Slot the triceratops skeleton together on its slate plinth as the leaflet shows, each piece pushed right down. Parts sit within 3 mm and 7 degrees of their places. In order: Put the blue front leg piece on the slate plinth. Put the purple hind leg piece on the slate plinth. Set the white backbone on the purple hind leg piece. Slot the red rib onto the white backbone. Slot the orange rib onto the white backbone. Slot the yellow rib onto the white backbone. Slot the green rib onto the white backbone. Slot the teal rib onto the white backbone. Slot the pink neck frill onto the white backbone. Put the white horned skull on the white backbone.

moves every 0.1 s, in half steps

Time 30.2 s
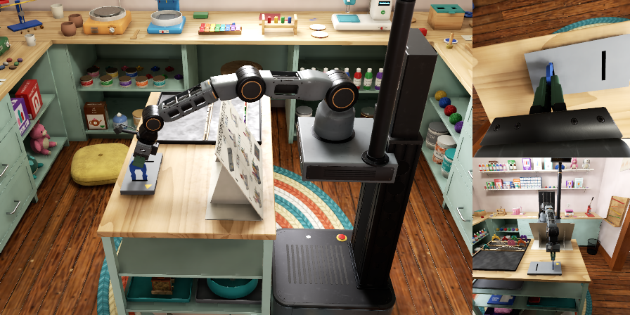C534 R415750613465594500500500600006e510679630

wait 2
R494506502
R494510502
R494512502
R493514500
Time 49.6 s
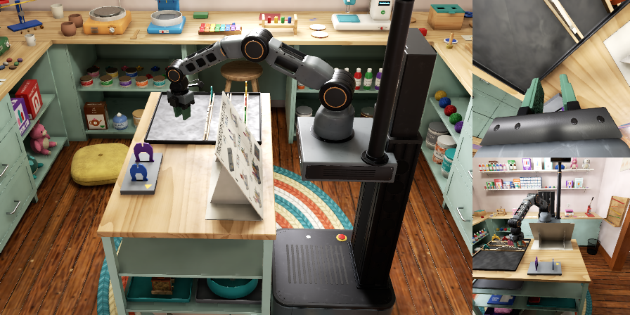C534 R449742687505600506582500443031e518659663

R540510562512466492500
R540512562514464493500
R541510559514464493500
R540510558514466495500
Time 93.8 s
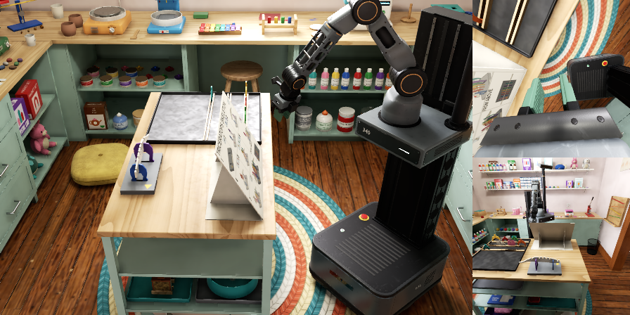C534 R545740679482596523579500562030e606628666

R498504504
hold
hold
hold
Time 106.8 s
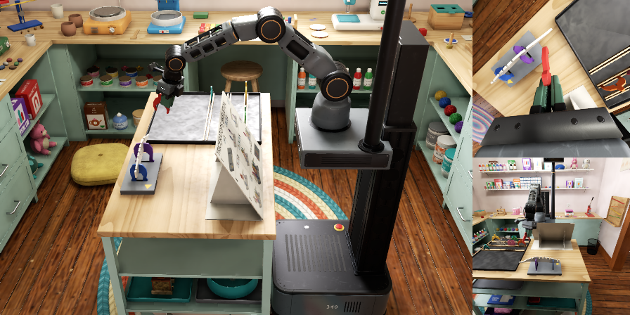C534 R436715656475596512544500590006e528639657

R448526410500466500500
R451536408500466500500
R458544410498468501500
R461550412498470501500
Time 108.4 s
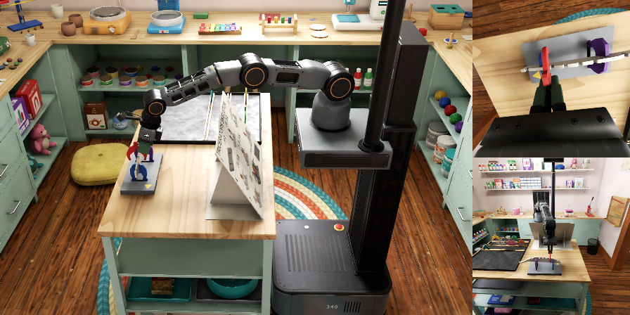C534 R420739618471596499499501600006e513673641

R494504502
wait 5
R496504501
hold
hold
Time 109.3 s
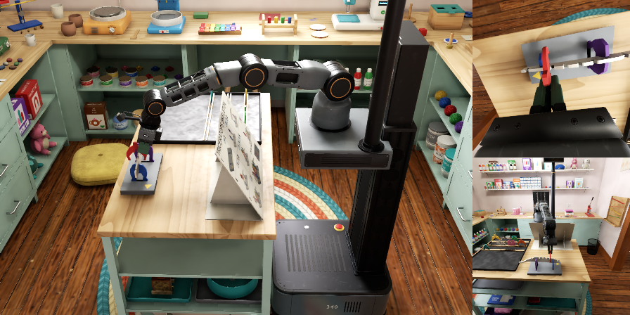C534 R420739618471596499499501600006e513673641

R494506502
R495510503502500499500
R496514505
R498516504
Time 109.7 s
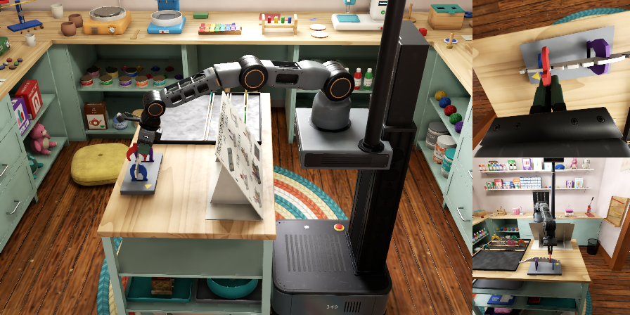C534 R420741618472596500499500600006e512674641

R499516506
R499516506
R496514505
R497510502
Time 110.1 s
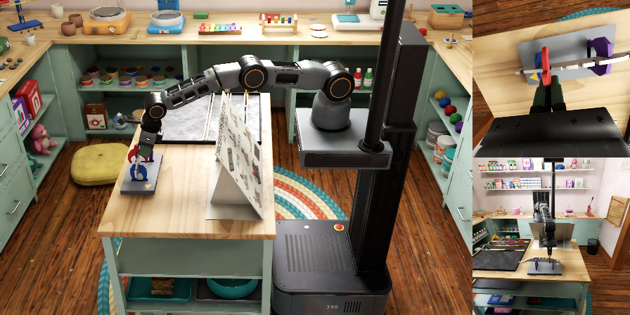C534 R420743619472596500499500600006e512675641

R497506502
hold
hold
R496504501
hold
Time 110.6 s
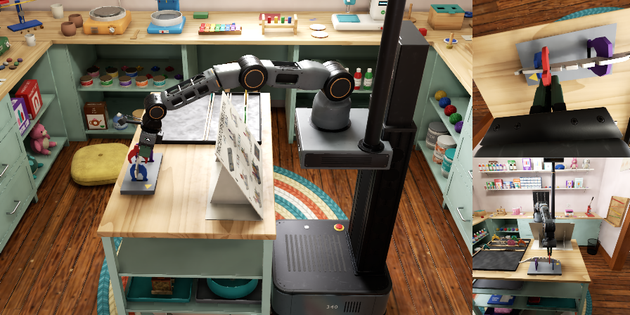C534 R420744619472596500499500600006e512674641

R496506501
hold
R497508502
R497512502
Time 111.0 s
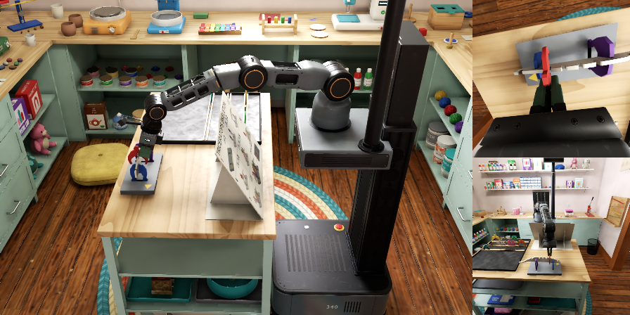C534 R420745619472596500499500600006e512675641

R497516502
R496520501
R496522501
R496526501
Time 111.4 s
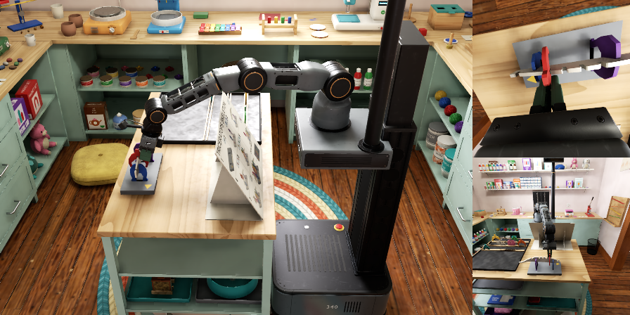C534 R420748619472596500499500600006e512677641

R497524502
R496522501
R494518502
R494514502
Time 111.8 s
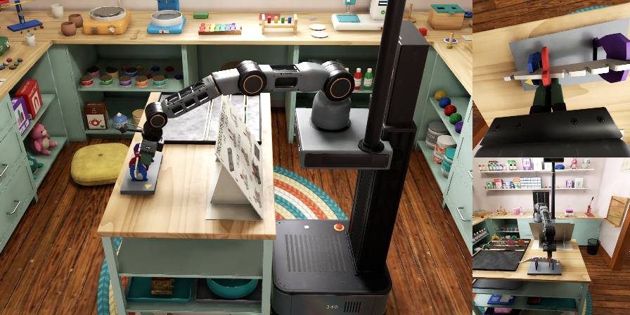C534 R420752619472596500499500600006e511679641

R497510502
R497508502
R496508501502500499500
hold
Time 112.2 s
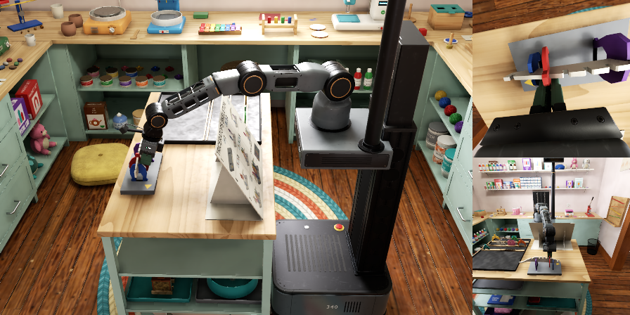C534 R420752619471596500500500600006e511680641

hold
hold
R497506502499500498510
R497504502499500498507
hold
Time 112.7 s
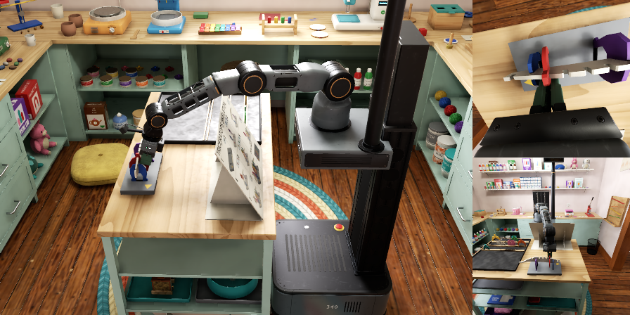C534 R420752619472596500500500600006e511679641

hold
hold
hold
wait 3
R496498501
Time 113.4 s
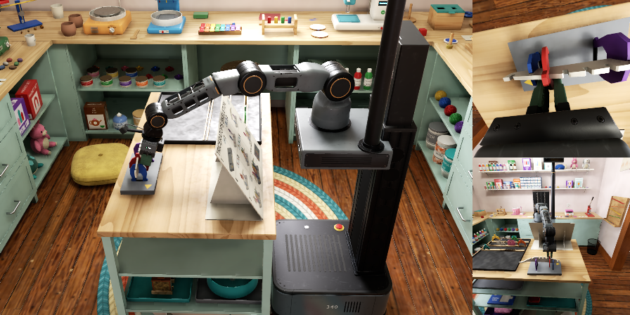C534 R420752619472596500500500600013e511680641

R496492501
R497484502
R497478502
R495466503
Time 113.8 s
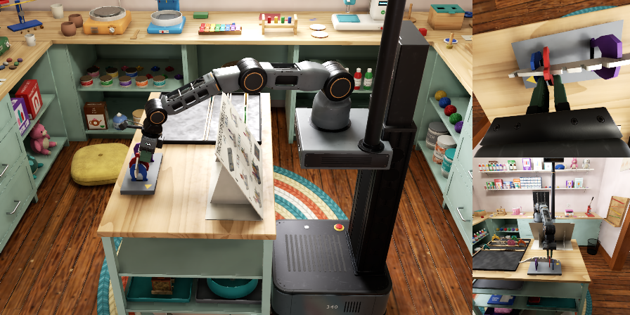C534 R420747619472596500500500600013e512677641

R496458505500502500518
R497450514501504497500
R499444523499508496500
R498440533499514496500
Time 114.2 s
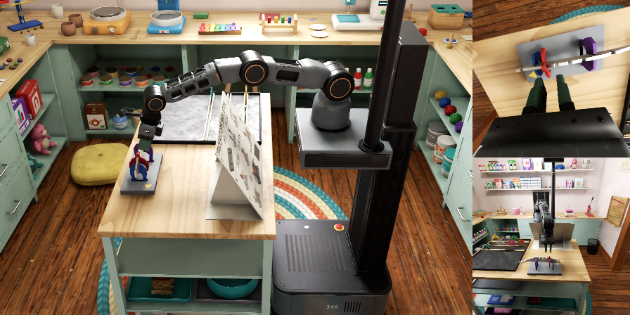C534 R421737621473596501503500600021e513671642

R500440542500518493500
R500440553499522491500
R500442563498524489500
R501446572498530489500
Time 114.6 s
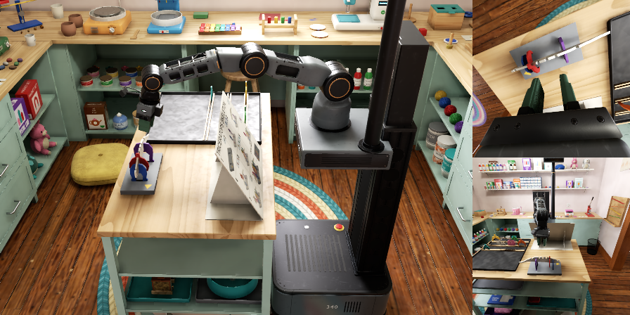C534 R421724632479598504518500598031e513666647

R502454577498534487500
R508462579495534486500
R513470579495534486500
R523476576494536487500
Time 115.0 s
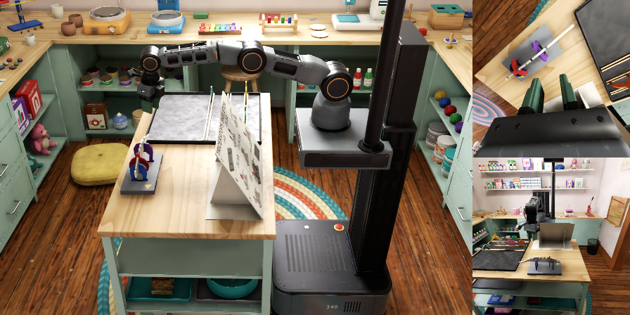C534 R425713650490599505545500589031e513665654

R530488569494536487500
R541498564494536487500
R550506558492536488500
R559516554490536490500
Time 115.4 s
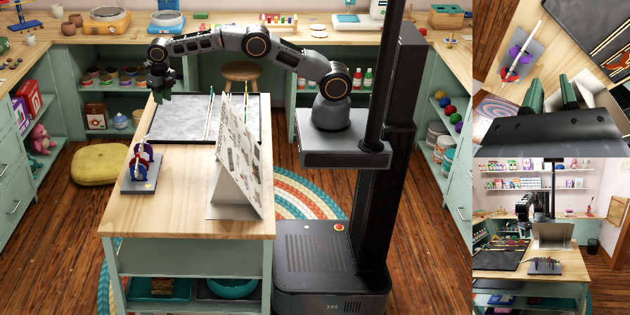C534 R435713663499600501568500573031e517655661

R568526550490536490500
R573534547490536490500
R578536546489536491500
R579538545490536492500
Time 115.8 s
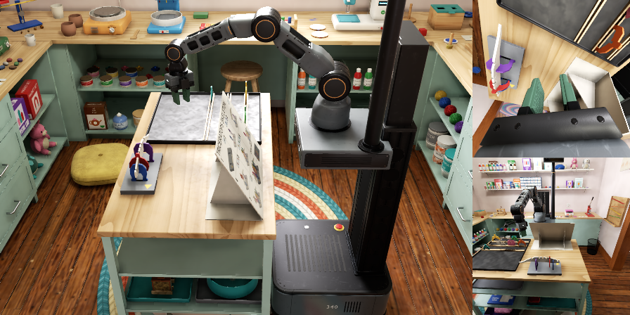C534 R452719673504600492585500553031e526642667

R579538545488536494500
R578540543488536494500
R578538543488534494500
R576540543487534495500
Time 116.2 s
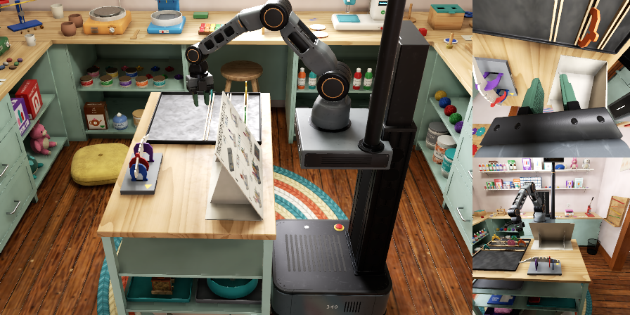C534 R470727681505598482596500528031e534634673

R572540541488532496500
R565540538488530496500
R557536534491526497500
R546532529492522498500
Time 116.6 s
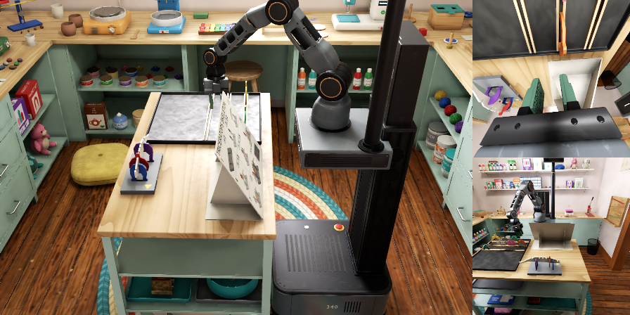C534 R484735689502596474600500507031e539632679

R538528523494518499500
R527524518494514499500
R519522514497510499500
R510518510
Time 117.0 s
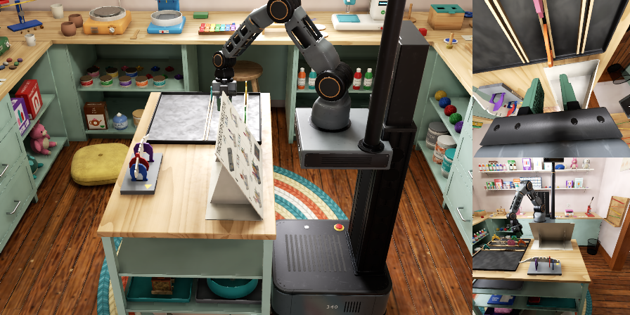C534 R490739692499596471600500498031e541631682

R501512504
R498506504499500498500
hold
R497504502
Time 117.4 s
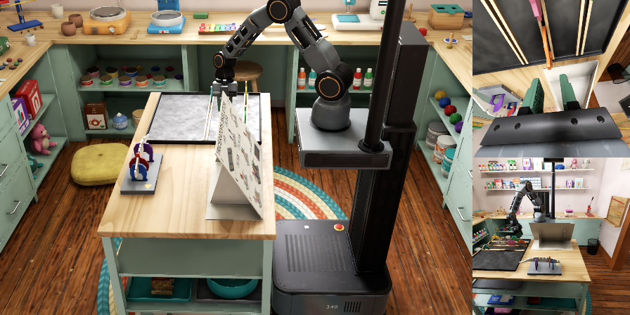C534 R490739692500596470600500498031e541632683

hold
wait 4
R499502503
hold
hold
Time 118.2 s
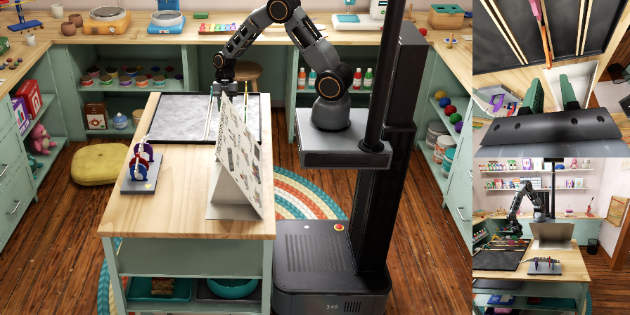C534 R490740692500596470600500498031e541632683

hold
R496508505
R496514505
R497522507
R497526507
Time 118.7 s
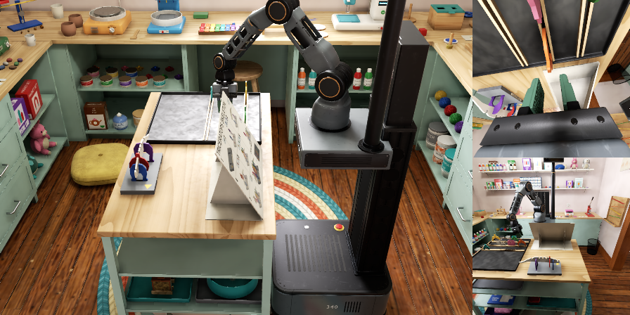C534 R490741692500596470600500498031e540633684

R496532508
R495536506
R496534505
R498528504500500500493
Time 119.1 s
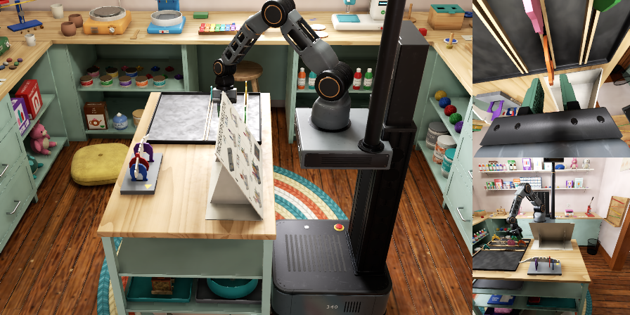C534 R490747693500595470600500498031e536637685

R498520504
R497514502500500500493
hold
R498504501500500500493
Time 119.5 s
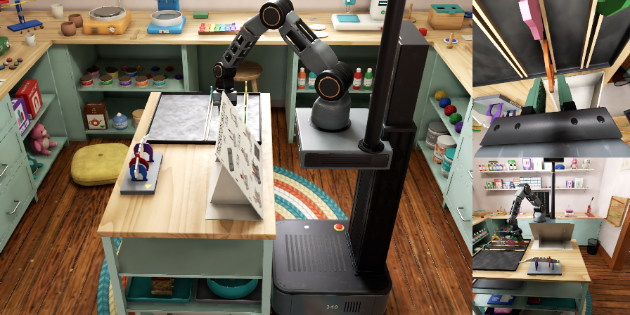C534 R490751693500596470600500498024e535638686

hold
hold
R497504502499500498493
hold
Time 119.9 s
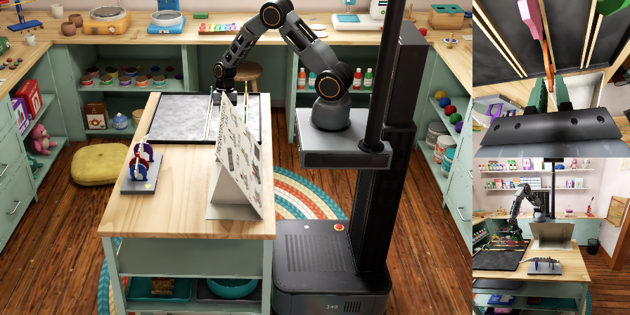C534 R490751693500596470600500498017e535638686

R497504502500500500493
R497502502
R497502502500500500497
hold
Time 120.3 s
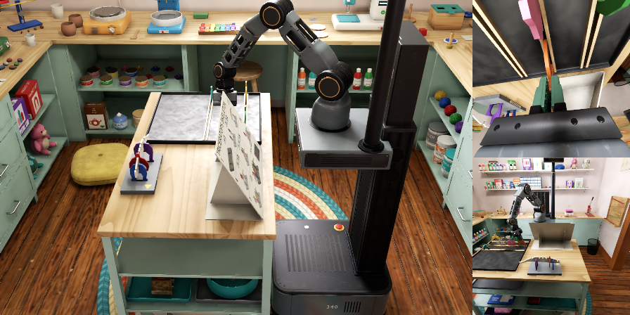C534 R490751693500596470600500498006e535638686

hold
R497504502500500500497
hold
hold
R498500501
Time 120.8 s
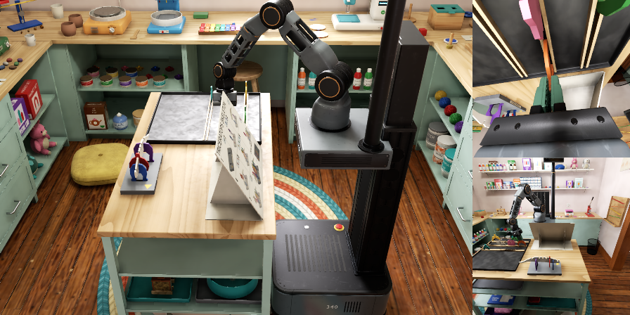C534 R490751693500596470600500498005e535638686

R498494501
R497484502
R497476502
R493468500500504500500
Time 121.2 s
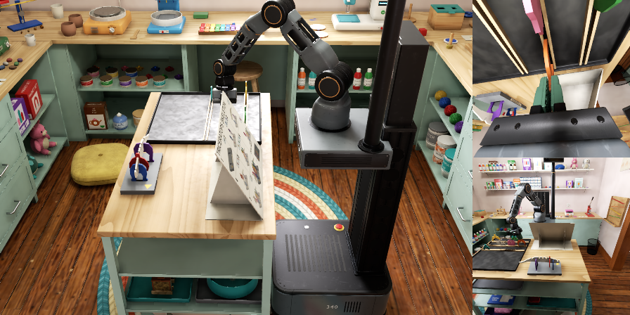C534 R490747693499596471600500498005e537636685

R485460496497506499500
R472454490497510499500
R461450486500514500500
R450448481500518500500
